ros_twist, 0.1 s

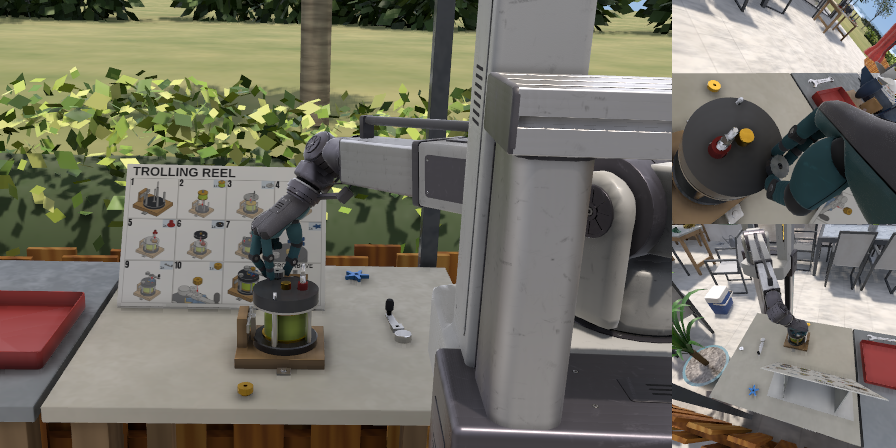R 539 454 138, 1 0 -100, -55 83 0, 20, tips 15 28 122, 24 63 123, 6 64 123, -9 31 78, -18 32 70. Base. Camera -757 324 621, 96 2 -29, 3 -100 3

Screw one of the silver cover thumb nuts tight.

twist: {linear: {x: 0.003, y: -0.003, z: 0.004}, angular: {x: 0.05, y: 0.01, z: -2.09}}
gripper: {position: 0.002}
thumb: {thumb_x: 0.009, thumb_y: 0.051, thumb_z: -0.023}
index: {index_x: -0.006, index_y: -0.027, index_z: -0.006}
middle: {middle_x: 0.000, middle_y: -0.025, middle_z: -0.008}
ring: {ring_x: 0.000, ring_y: 0.000, ring_z: 0.000}
little: {little_x: 0.005, little_y: -0.005, little_z: -0.010}
cmd_vel: {linear: {x: 0.000, y: 0.000}, angular: {z: 0.00}}
